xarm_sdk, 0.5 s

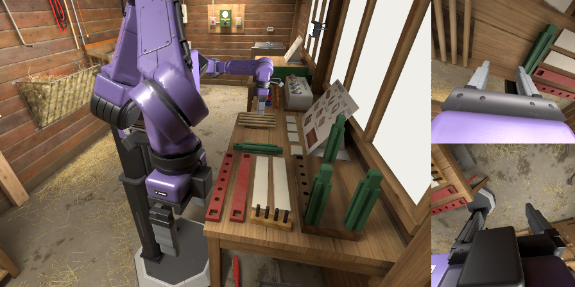R 367 -459 328, 0 0 -100, 0 -100 0, 94. L 350 391 172, 0 0 -100, 29 -96 0, 58. Base. Camera 505 -679 638, -30 80 -53, 94 34 -2
right.set_servo_cartesian([366.6, -459.4, 327.5, 180.0, 0.0, 0.0])
right.set_gripper_position(850)
left.set_servo_cartesian([350.2, 390.9, 172.4, -179.9, 0.2, 16.8])
left.set_gripper_position(527)
base.move(0.0, 0.0, 0.0)

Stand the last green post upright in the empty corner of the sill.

right.set_servo_cartesian([366.5, -459.1, 327.7, 180.0, -0.1, 0.1])
left.set_servo_cartesian([372.1, 320.8, 124.9, -179.8, -0.3, 9.3])
left.set_gripper_position(473)
